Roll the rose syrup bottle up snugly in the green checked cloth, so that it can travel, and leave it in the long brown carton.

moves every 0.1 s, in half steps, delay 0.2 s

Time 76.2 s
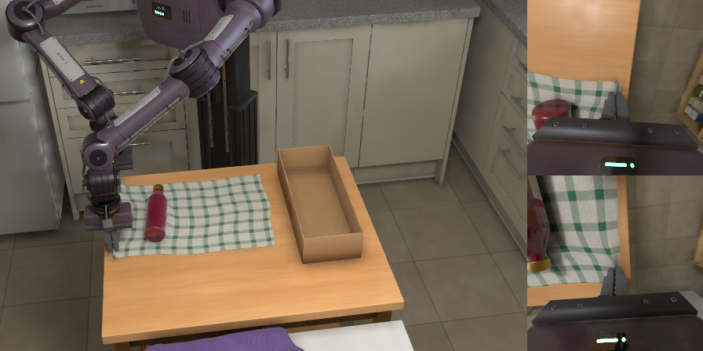C538 R396814636500600499401500487002e347702673 L403815578500600500401500487003e459706611

R484498499 L484496501
R490494502 L494492503
R500490502 L503488504
R506484501 L509484503500500500500
R506482501 L511482502
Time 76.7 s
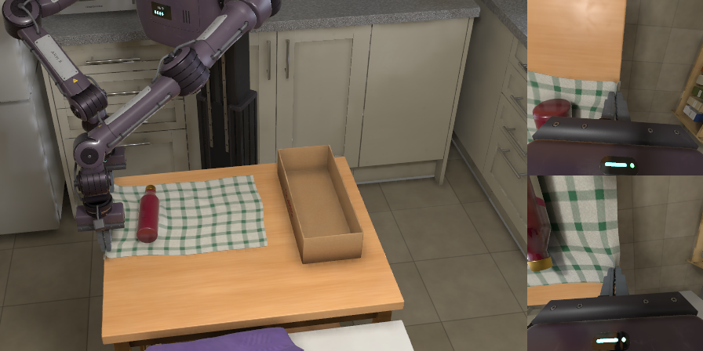C538 R392814636500600499401500487002e345701675 L400814577500600500401500487003e455707614

R505488503 L507486503
hold
hold
hold
L505498503
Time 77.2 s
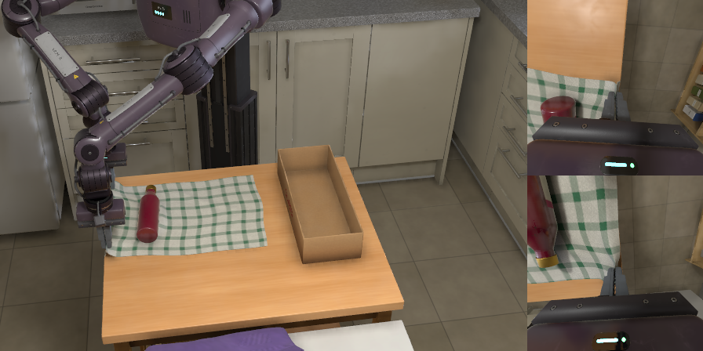C538 R393811636500600499401500487002e345700675 L400812577500600500401500487003e456705612

hold
R504500501
hold
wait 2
R511482502 L515482504
R521464505 L525464506
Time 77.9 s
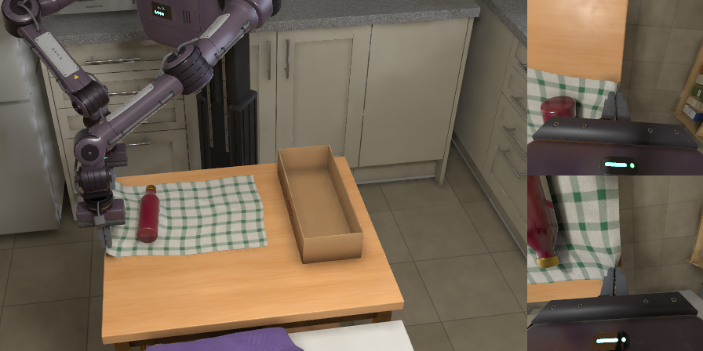C538 R393811636500600499401500487002e345700675 L400812577500600500401500488003e456705612

R527458506 L529458505
R531460505 L532460507
R531462505 L532462507
R533466505 L534466507
R537470506 L537472506e534476482
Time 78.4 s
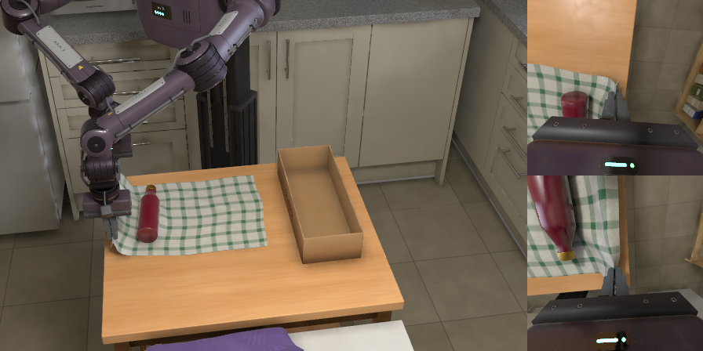C538 R399802637500600499401500487002e346696673 L407803578500600500401500487003e469696603

R542476507 L542476507
R546482507 L544482507
R548490508 L546490509
R546498509 L548500508
R546508509 L546508509
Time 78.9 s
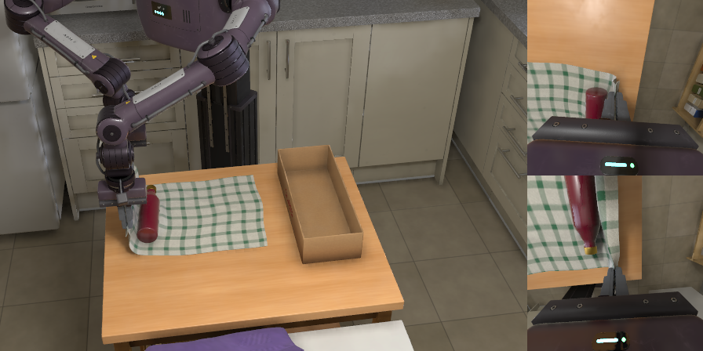C538 R410796638500600499401500487002e352695668 L417797580500600500401500488003e481691598

R542518507 L542518507
R537522506 L537522506
R533522505 L534520507
R529520505 L530516507
R523518506 L525514506
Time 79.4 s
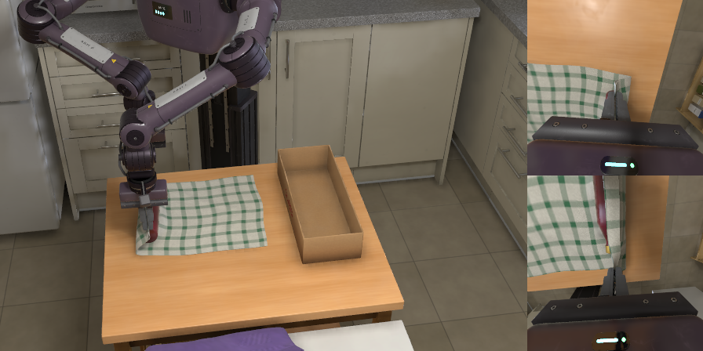C538 R421799640500600500401500487002e358699663 L428800581500600500401500488003e490692597

R519516507 L521514507
R519516505e521506491 L519516505
R517516505 L517514505
R511508504 L511508504
hold
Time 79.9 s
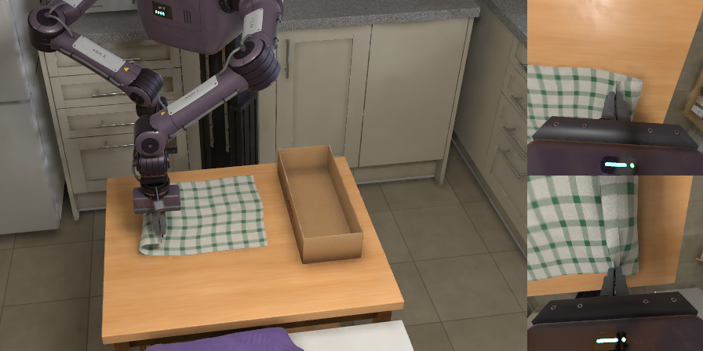C538 R428805640500600500401500487002e366703660 L435805582500600500401500488003e495694597

hold
hold
L498498502
hold
R498500502 L498498502
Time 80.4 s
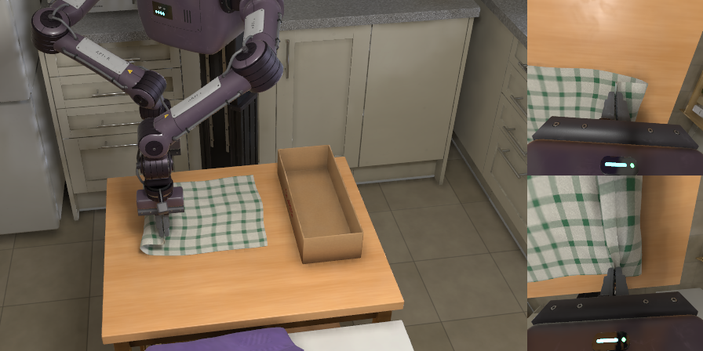C538 R429806641500600499401500487002e366703660 L436806582500600500401500488003e496694597

R496500503 L496498501
hold
hold
R499498504
hold
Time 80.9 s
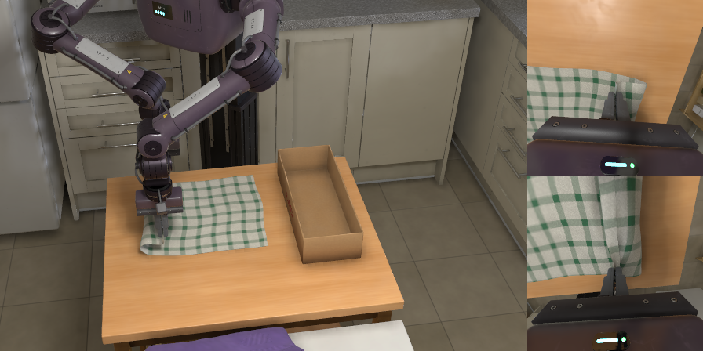C538 R428806641500600499401500487002e366703660 L435806582500600500401500488003e495694597

R501498504500500500534 L503500504500500500533
R503498504 L505500503
R505500503 L505498503
R507500503 L505498503
R507498503 L507498503
R507496503 L507496505
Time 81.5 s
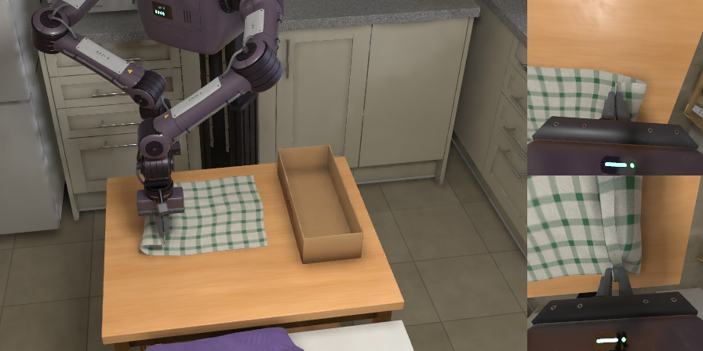C538 R429806641500600500401500487025e366704660 L436806582500600500401500488004e496694597

R509482505 L509482505
R511460504 L511462504
R501444504 L506448509e514470498
R483438507 L495444519e504470497
R451446510e457440511 L474458537e484484501
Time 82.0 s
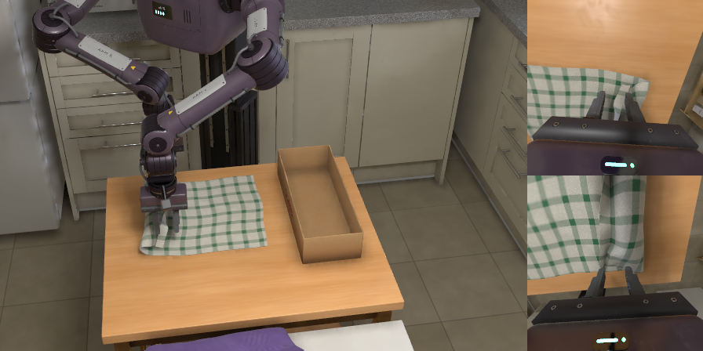C538 R432800641500600500401500487036e366700659 L439801582499600500401500488036e500690596

R417460511e436436529 L446482555e453500499
R397470513 L430498566
R393474513 L424502567
R397474513 L435502561
R399474512 L451500548
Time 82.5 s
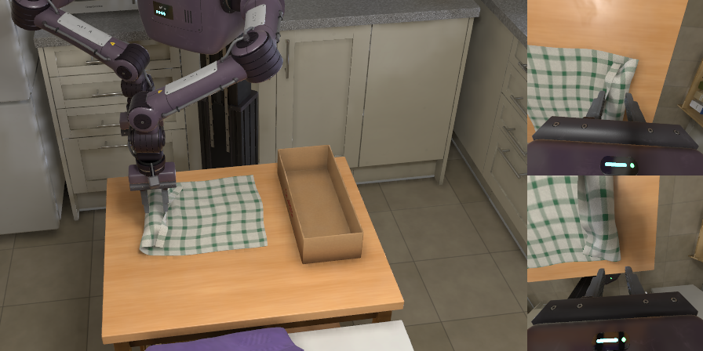C538 R412788643500600499401500487036e348687670 L427794595500600500401500488036e490689597

R411476510 L471498531
R428480508
R456488505 L503500504
R482496503
R498498500 L502500500
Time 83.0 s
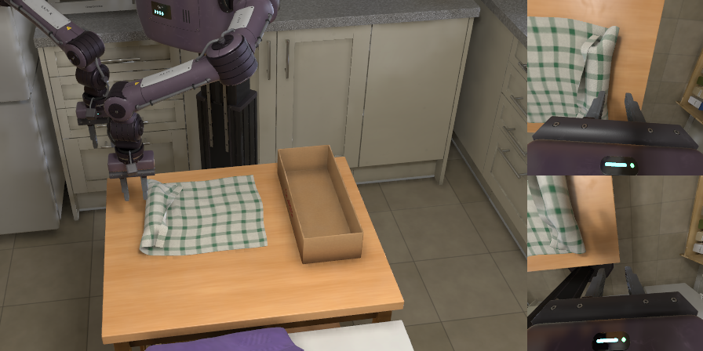C538 R388782646500600499401500487036e334681686 L417794604500600500401500488036e483691598

hold
hold
hold
hold
L504498501
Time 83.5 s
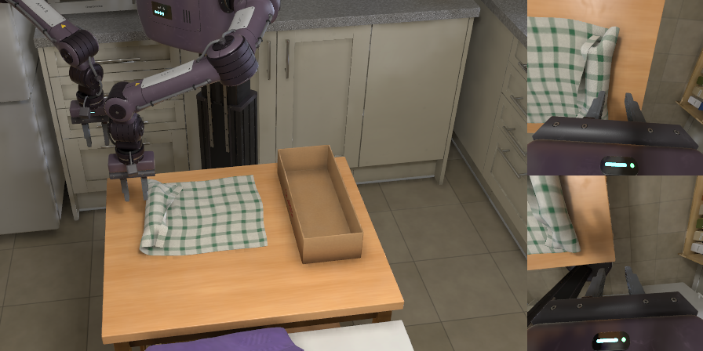C538 R387782646500600500401500487036e334681687 L417795603500600500401500488036e483691598

R504500501
hold
hold
hold
L488524500500500500482
L475552498
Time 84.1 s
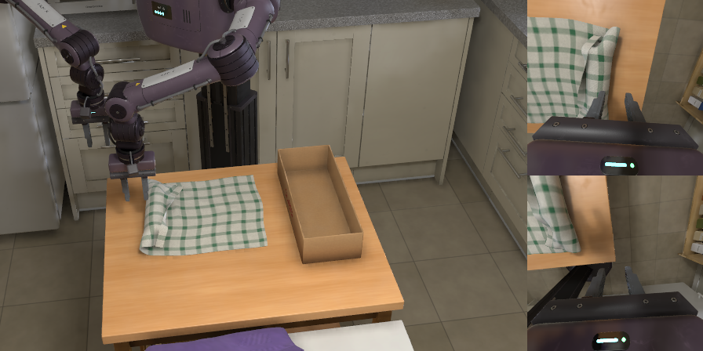C538 R387782646500600499401500487036e334681686 L417795603500600500401500488036e483691598

L478568502
L492572501
L509562503
L521544503e497518505
L529512505e514500496
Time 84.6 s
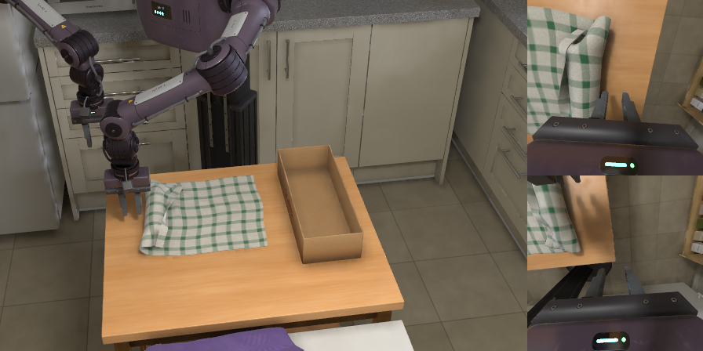C538 R387782646500600500401500487036e334681686 L413810603500600501401500488018e476701601

L535480506
L537468504
L537468506
L539472506
L542474507
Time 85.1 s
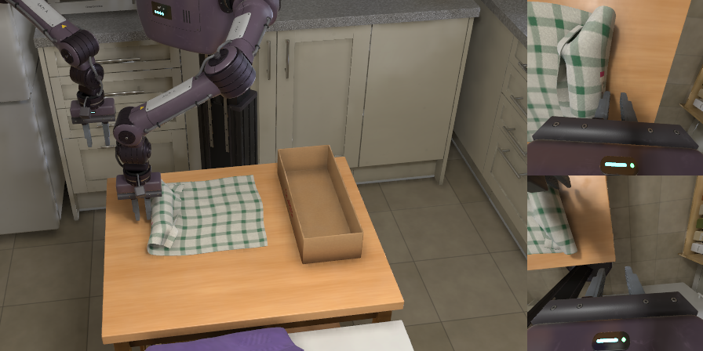C538 R387782646500600499401500487036e334681686 L422810604500600500401500488018e484698599

L544480507
L546484507
L548490508
L548494508
L546496507
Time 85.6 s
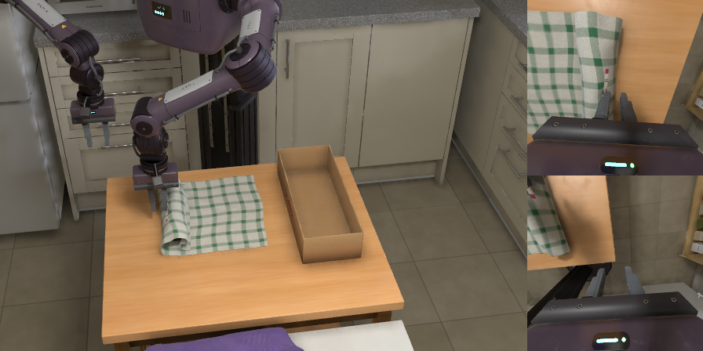C538 R387782646500600499401500487036e334681686 L433804605500600500401500488018e497694597

L541500505
L539504506
L539506506
L537506506e523494502
L535506506
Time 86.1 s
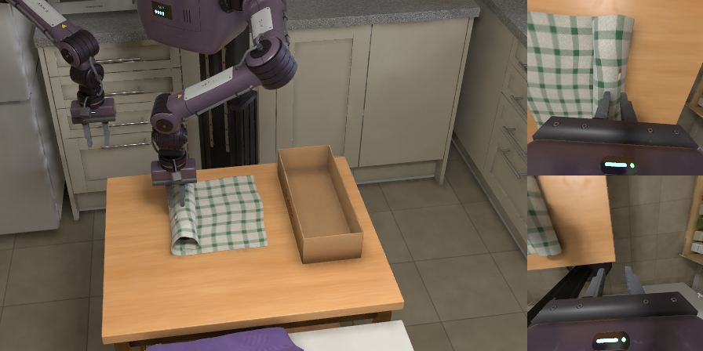C538 R387782646500600499401500487036e334681686 L444803607500600500401500488018e507692597

L537506506
R500498502 L535502506
L527486506
L513474504
L471470499
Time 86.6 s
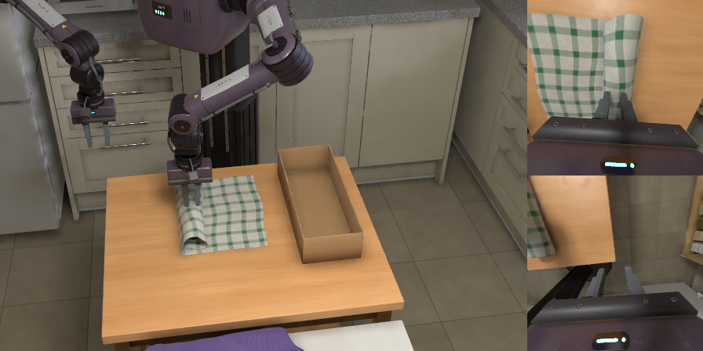C538 R387782646500600500401500487036e335681686 L453803608500600500401500488018e513691598

L432474495
L424482492
L439490496
L467496499
hold
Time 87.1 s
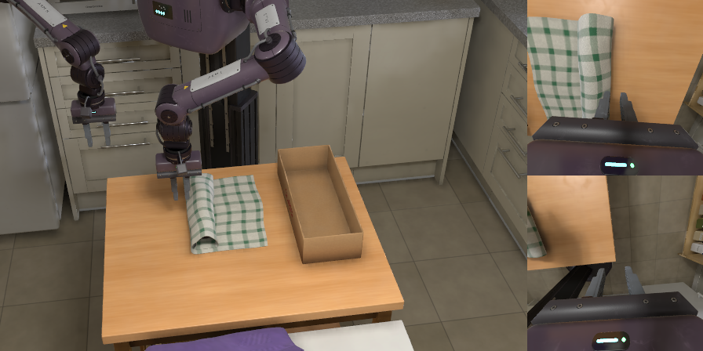C538 R387782646500600500401500487036e335681686 L444797606500600500401500488018e506689597

hold
hold
hold
hold
hold
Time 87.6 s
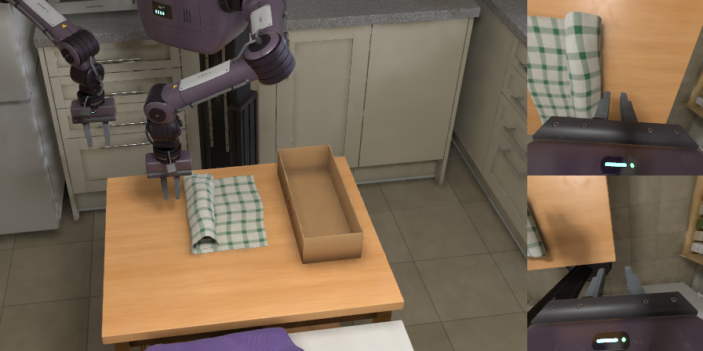C538 R387782646500600499401500487036e334681686 L440796606500600500401500488018e503689597

L500500500
hold
L500498502
hold
hold
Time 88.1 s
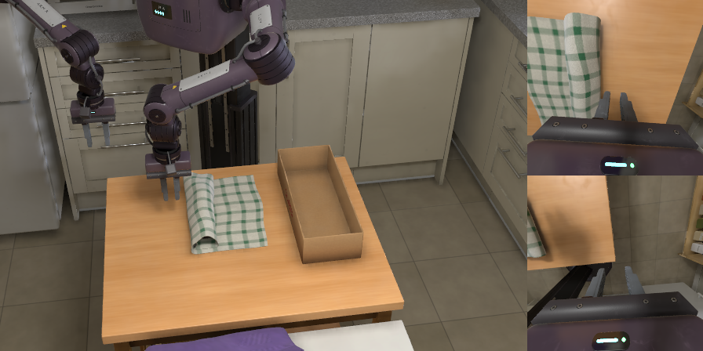C538 R387782646500600500401500487036e334681686 L439796606500600500401500488018e503689597

L507526503
L511556502e488526502
L509570503e480536503
L504568501e478534504
L515554504e493532505
L527532506e511520504
